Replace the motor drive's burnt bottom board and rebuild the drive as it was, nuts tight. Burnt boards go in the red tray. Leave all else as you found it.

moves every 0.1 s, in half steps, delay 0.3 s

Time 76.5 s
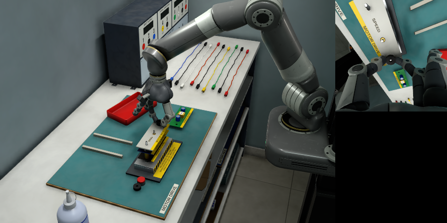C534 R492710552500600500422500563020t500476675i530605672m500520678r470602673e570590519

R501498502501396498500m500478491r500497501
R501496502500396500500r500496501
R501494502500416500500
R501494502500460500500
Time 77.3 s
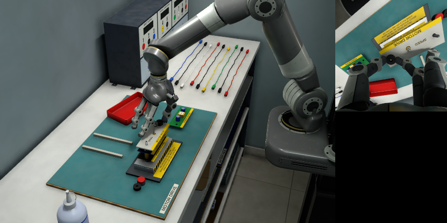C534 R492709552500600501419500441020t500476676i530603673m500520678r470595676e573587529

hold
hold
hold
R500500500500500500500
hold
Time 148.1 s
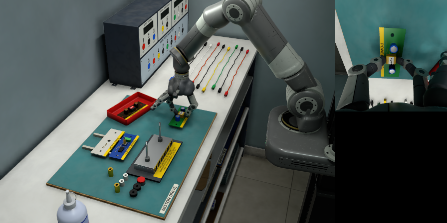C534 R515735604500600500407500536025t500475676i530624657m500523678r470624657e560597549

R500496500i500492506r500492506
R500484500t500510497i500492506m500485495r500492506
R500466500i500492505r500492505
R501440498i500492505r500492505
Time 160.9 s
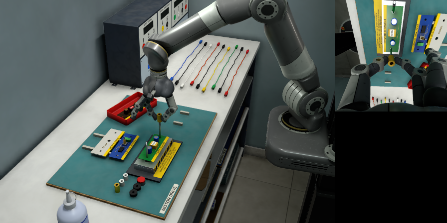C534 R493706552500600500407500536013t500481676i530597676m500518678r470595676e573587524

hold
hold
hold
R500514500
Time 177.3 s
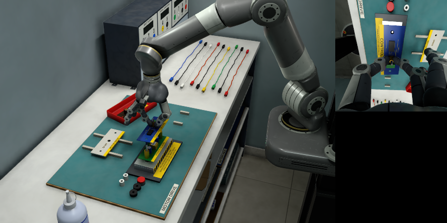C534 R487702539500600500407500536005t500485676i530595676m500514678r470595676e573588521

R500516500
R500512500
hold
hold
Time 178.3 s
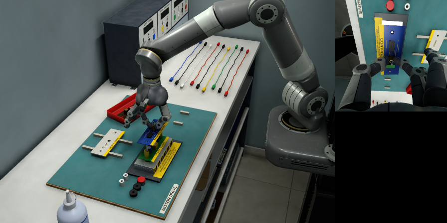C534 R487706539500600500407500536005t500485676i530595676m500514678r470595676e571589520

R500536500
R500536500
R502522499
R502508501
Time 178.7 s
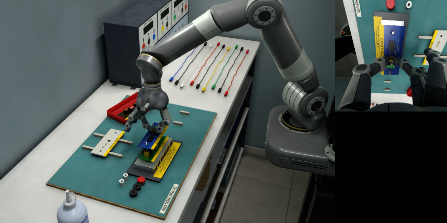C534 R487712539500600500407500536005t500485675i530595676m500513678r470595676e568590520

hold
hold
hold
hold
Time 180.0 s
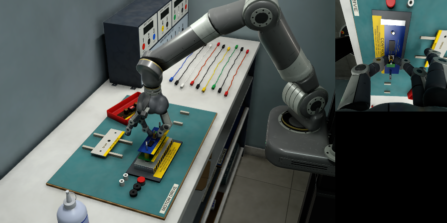C534 R487713539500600500407500536012t500481676i530595676m500517678r470595676e568590520

R465462455t500496500i500515489r500516489e496508478
R452478441i500510491r500513490
R448492434i500512490r500510492
R443498428t500499500r500506495
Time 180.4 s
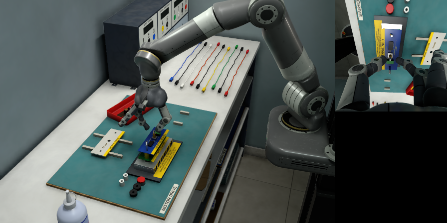C534 R485705535500600500407500536025t500475676i530614666m500523678r470612667e571589520

R438502418
R434508415i500503497
R438520418r500501499
R450548434
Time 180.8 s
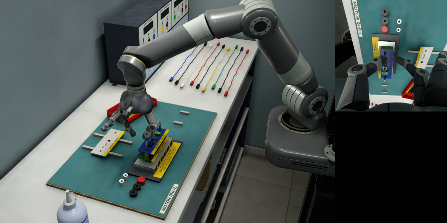C534 R471703517501600500407500536027t500474676i530624657m500524678r470624658e562597511

R463576452
R478594473
R491598489
R498576499
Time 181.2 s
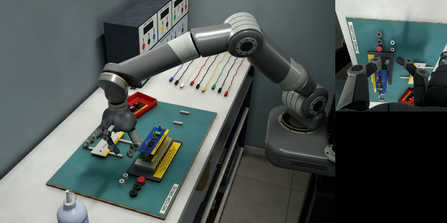C534 R460713502501600500407501536027t500474676i530625657m500524678r470624657e551608505

R501548504
R501522504
R501508502
R502500501
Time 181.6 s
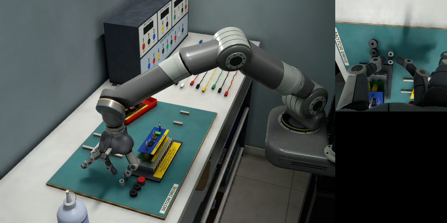C534 R458729500501600500407501536027t500474676i530625657m500524678r470625657e546615503

hold
hold
hold
R500516500
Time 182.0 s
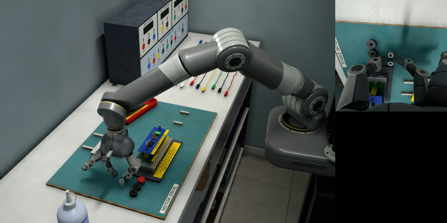C534 R459731501500600500407500536027t500474676i530625657m500524678r470625657e546615503

R501532498t500505500m500495500e493514490
R501538498
R500534500t500505500m500495500
R501520502t500505500m500494500
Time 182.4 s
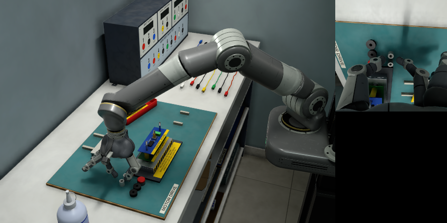C534 R459733500500600500407500536027t500474676i530625657m500524678r470625657e545616503

Rt500505500
R500500500t500503499i500499501m500496499r500499501
Rt500505498i500495505m500492497r500495504
R500502500500502500500t500507497i500493506m500488495r500493506
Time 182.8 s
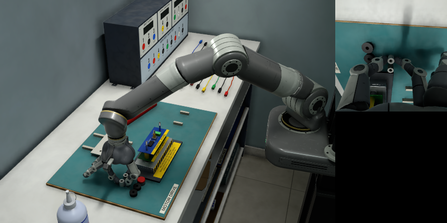C534 R459739500500600500407500536016t500479676i530625657m500518679r470625657e543619501

Ri500493506r500492506
R500500500i500492506r500492506
R500498500t500504499i500492506m500494498r500492506
R500484500i500492506r500492505
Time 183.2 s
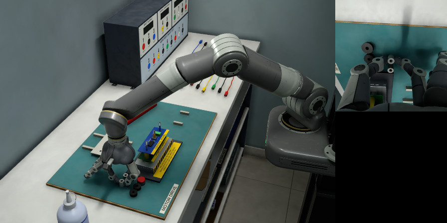C534 R459739500500600500407500537013t500480676i530620661m500517678r470620661e543619501

R500464500i500494504r500492505
R500438500i500497502
R501416502
R503404505i500499500r500499501
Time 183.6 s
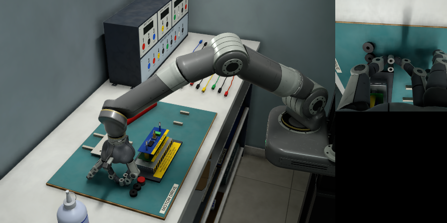C534 R459735500500600500407500537014t500480676i530610669m500517678r470608669e545617502

R506398508
R515404521t500505498i500498501m500492497r500499501
R527414539t500506498i500495503m500491497r500496502
R541440561t500507498i500492504m500490496r500494503
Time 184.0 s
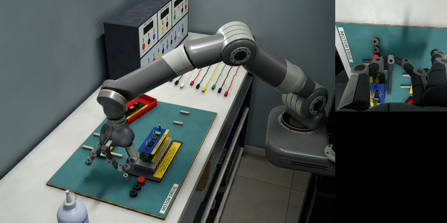C534 R459718501500600500407500537014t500480676i530608670m500517678r470606670e549611503

R549468578i500493504m500488496r500493504
R555488586t500508497i500493503m500487495r500493503
R557498586t500507498i500495503m500489496r500495503e538466527
R557500586t500506498i500496502m500490497
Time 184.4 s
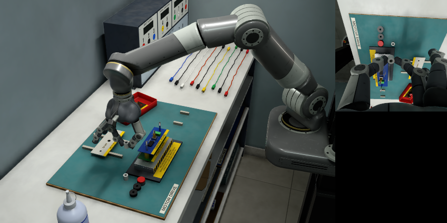C534 R467701514499600500407500537013t500481676i530601673m500517678r470601673e560598511

R558500584t500507498m500489496r500498501
R553500579t500506498i500498501m500490496
R550500574t500503499i500502499m500494498r500502499
R544504566i500506497r500506497
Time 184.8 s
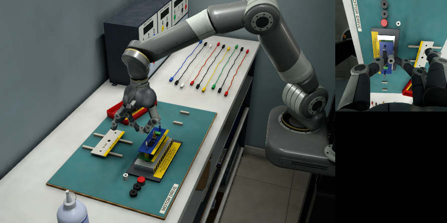C534 R480701533500600500407500537013t500481676i530596676m500517678r470596676e569590518

R539508561i500508496r500508496
R529514545i500508496r500508496
R519518528r500506497
R509512513i500504498r500504498
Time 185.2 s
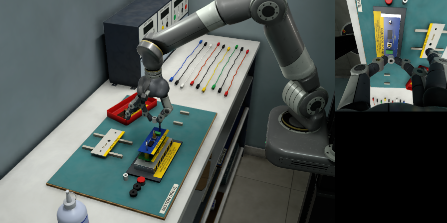C534 R490702548500600500407500537014t500480676i530600674m500517678r470600674e574587524

R501504502
hold
hold
hold
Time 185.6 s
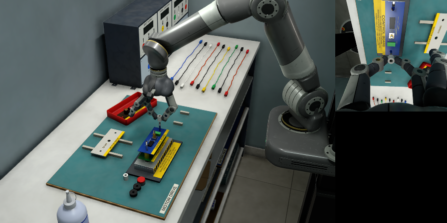C534 R492704552500600500407500537014t500480676i530606671m500517678r470606671e574587525

R500508500
R499514502
R499514502
R500510500
hold
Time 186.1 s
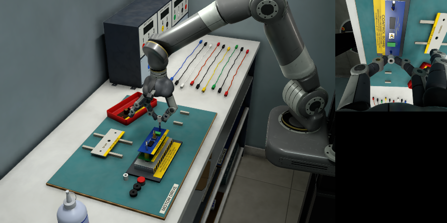C534 R492706552500600500407500537014t500480676i530607671m500517678r470606671e574587525

hold
R502500501
hold
R500500500
hold
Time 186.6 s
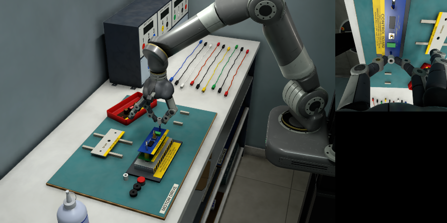C534 R492707552500600500407500537014t500480676i530607671m500517678r470606671e573587525

hold
R500510500
R502524501
R500534500
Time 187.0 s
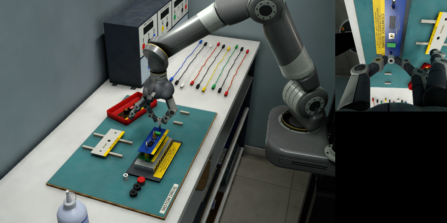C534 R492707552500600500407500537014t500480676i530607671m500517678r470606671e573587525

R500536500
R500528500
R500518500
R502510501
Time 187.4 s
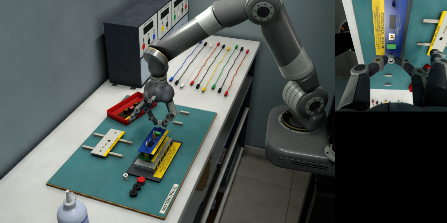C534 R493712552500600500407500537014t500480676i530607671m500517678r470606671e570589525

hold
R500500500
hold
hold
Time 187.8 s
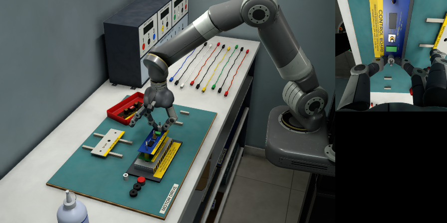C534 R493717552500600500407500537014t500480676i530607671m500517678r470606671e568590525

hold
R500498500t500502499m500497499
Rt500501500m500499500
R500498500t500498500m500501500
R500496500t500497500m500503500
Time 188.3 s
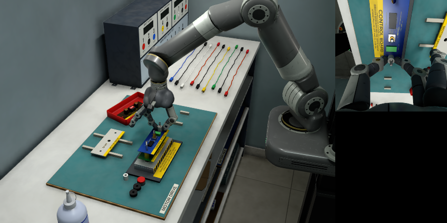C534 R493717552500600500407500537014t500480676i530607671m500517678r470606671e568590525

R500488500t500496500m500504500
R500480500t500494500i500505497m500506500r500505497
R500464500t500496500i500511492r500512492
R499452498i500513491m500502499r500514490
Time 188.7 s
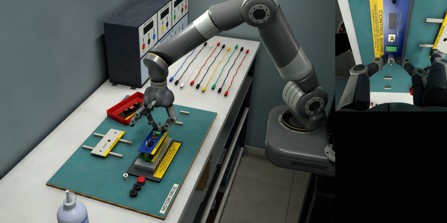C534 R493716552500600500407500537018t500478676i530607671m500520679r470606671e568590525

R485452479i500511491r500511491
R470462458i500508493r500507494
R457478445r500505496e487510473
R453490437i500503497
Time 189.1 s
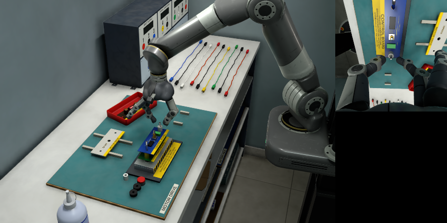C534 R491706550500600500407500537027t500474676i530619662m500524678r470619662e573587525

R449498428r500501499
R445500422i500501499
R441502419r500502498
R442504417
